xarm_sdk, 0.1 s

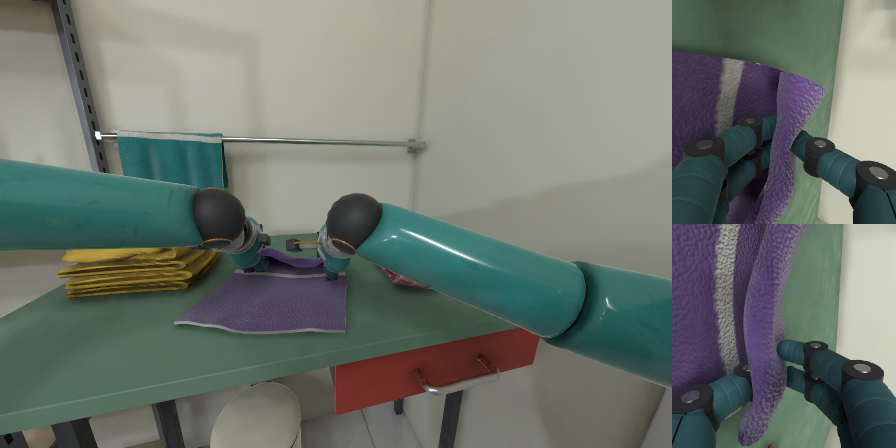R 652 -114 900, 86 -1 -52, 52 -1 86, 0, tips 0 -10 143, 12 3 145, -12 4 145. L 698 24 902, 84 -14 -53, 52 -7 85, 0, tips 0 11 143, 12 -5 146, -12 -5 146. Base. Head -14 14. Camera 199 -23 1086, 94 -24 -24, -24 -97 0
right.set_servo_cartesian([651.5, -113.9, 899.6, 121.1, 0.0, 89.0])
right.set_gripper_position(0)
right.move_thumb(0.0, -10.3, 143.3)
right.move_index(11.5, 3.1, 144.7)
right.move_middle(-11.5, 3.7, 145.2)
left.set_servo_cartesian([698.2, 24.2, 902.1, 121.8, 0.5, 81.1])
left.set_gripper_position(0)
left.move_thumb(0.0, 11.0, 143.3)
left.move_index(11.5, -5.2, 146.0)
left.move_middle(-11.5, -5.2, 145.6)
base.move(0.0, 0.0, 0.0)
head.move(-14.1, 14.0)

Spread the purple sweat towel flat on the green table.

right.set_servo_cartesian([649.6, -113.5, 898.6, 121.4, 0.0, 88.9])
right.move_thumb(0.0, 5.0, 135.7)
right.move_index(11.5, -9.8, 138.1)
right.move_middle(-11.5, -10.0, 138.3)
left.set_servo_cartesian([697.2, 24.5, 901.1, 122.1, 0.7, 81.1])
left.move_thumb(0.0, -5.4, 135.3)
left.move_index(11.5, 9.9, 138.4)
left.move_middle(-11.5, 9.2, 138.2)
base.move(-0.1, 0.0, 0.0)
